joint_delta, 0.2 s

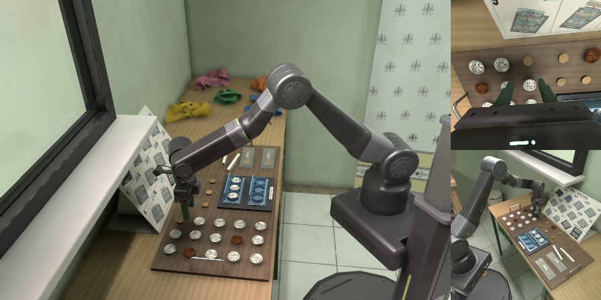R joints -73 58 59 0 64 18, 310 590 78, 0 0 -100, 82 -57 0, 52. Torso joints 434. Base. Camera -664 884 938, 77 -35 -53, -44 -90 -5

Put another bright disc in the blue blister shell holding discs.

R475541426502530525500 B500500500
